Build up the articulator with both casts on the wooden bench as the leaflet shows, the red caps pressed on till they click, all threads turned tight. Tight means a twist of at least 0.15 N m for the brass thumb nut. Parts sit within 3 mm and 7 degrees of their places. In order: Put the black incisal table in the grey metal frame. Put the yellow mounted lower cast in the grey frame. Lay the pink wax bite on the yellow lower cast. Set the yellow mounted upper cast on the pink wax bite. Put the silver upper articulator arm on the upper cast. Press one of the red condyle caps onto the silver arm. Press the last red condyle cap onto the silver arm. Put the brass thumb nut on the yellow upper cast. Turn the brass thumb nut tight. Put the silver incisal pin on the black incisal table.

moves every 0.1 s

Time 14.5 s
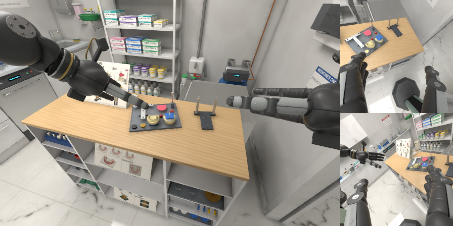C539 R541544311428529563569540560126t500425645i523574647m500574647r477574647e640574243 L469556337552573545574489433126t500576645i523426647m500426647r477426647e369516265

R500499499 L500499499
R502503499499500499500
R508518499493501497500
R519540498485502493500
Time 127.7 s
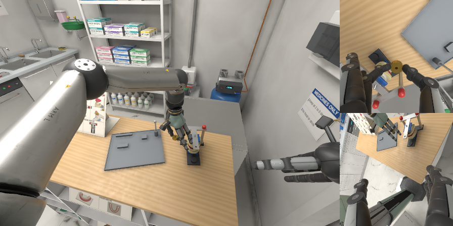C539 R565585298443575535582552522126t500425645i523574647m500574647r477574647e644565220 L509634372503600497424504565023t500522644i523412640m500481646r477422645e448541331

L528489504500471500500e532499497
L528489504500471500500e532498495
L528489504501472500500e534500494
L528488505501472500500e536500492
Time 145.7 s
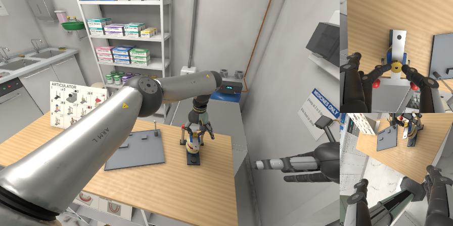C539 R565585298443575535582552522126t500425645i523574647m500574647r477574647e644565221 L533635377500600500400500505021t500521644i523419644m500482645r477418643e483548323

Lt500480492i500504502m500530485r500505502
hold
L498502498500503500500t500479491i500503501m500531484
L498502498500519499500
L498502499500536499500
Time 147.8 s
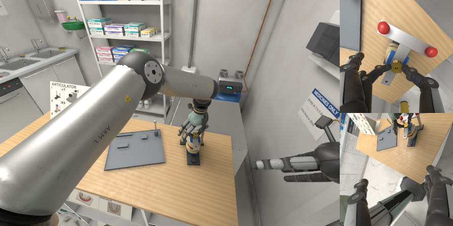C539 R565585298443575535582552522126t500425645i523574647m500574647r477574647e644565221 L533635377498600503597501523021t500520644i523423645m500482645r477421645e484533319

L498503497500535501500
L498503497500517500500
Lt500480492r500501501
Lm500532484
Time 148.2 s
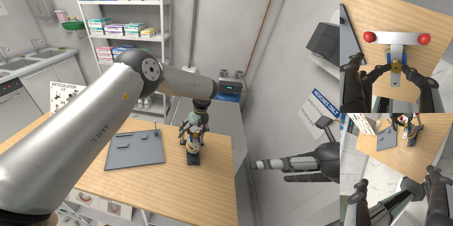C539 R565585298443575535582552522126t500425645i523574647m500574647r477574647e644565221 L533635377499600505600502491021t500520644i523423645m500482645r477422645e483532320

L498499499500500500500m500530485
Lt500490497m500515495
L499500497t500500499m500501500r500499499
Lt500501500m500499500
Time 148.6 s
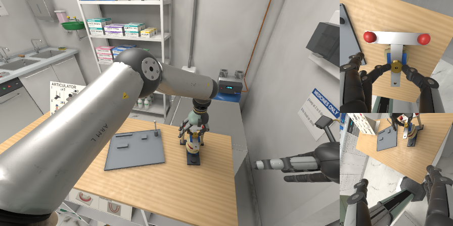C539 R565585298443575535582552522126t500425645i523574647m500574647r477574647e644565220 L533635377499600505600502491023t500521644i523423645m500480646r477422645e482532319

hold
L498500498498500500500t500501500m500500499
L498500499496500499500t500501500m500500499
L499499500496486499500t500505500i500497499m500495500r500497499e501520505
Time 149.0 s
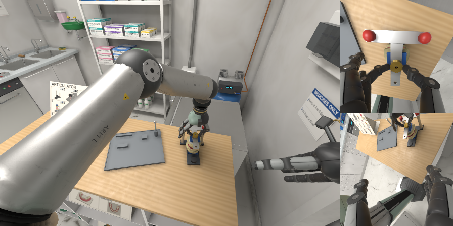C539 R565585298443575535582552522126t500425645i523574647m500574647r477574647e644565220 L533635377499600502600501491026t500523644i523423645m500479646r477421644e483533320

L499499500498465499500t500506501i500486493m500493501r500488494e502531507
L498500499500452500500i500483491r500486492e504533505
L497500499500448501500i500485490m500497501r500487491
L497499498500448501500i500490492r500488491
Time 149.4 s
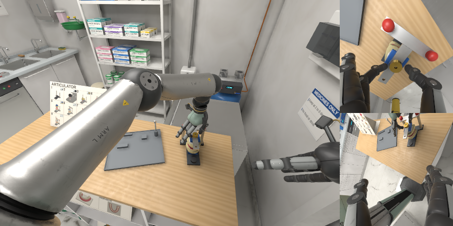C539 R565585298443575535582552522126t500425645i523574647m500574647r477574647e644565220 L533635377500600500586500552038t500528645i523407637m500473647r477408637e482544322

L498499497501448501500i500492493r500491493
L498499497501448501500i500493495
L498499498500448500500r500496497e505506498
L498500498500448500500e504500497
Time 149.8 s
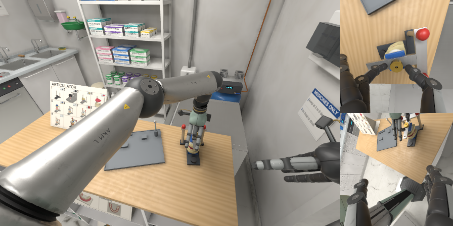C539 R565585298443575535582552522126t500425645i523574647m500574647r477574647e644565220 L533635377500600500524500597038t500529645i523398629m500472647r477398630e483548323

L497499499500448501500
L498499497500448500500e504503497
L498499497501448500500e500500499
L497499499501448501500e503500499
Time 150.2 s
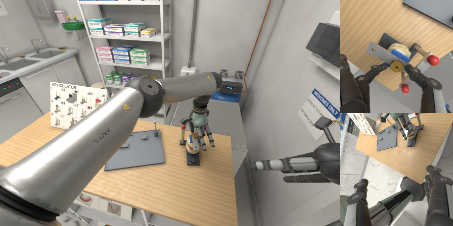C539 R565585298443575535582552522126t500425645i523574647m500574647r477574647e644565220 L533635377500600499457500590039t500529645i523398629m500472647r477397629e483548323

L497500498500448501500e506503498
L498499498500448500500e504502497
L498499498500448500500e502502500
L498499498501462500500
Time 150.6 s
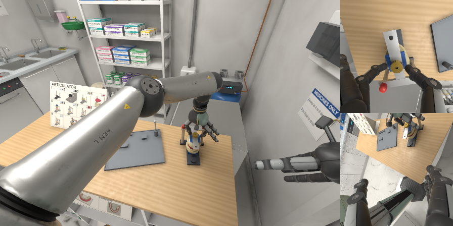C539 R565585298443575535582552522126t500425645i523574647m500574647r477574647e644565220 L533635377500600499403500524039t500529645i523398629m500472647r477397629e483547323

L498499498501483500500
hold
hold
Lm500501500
L498499497t500497500m500504500
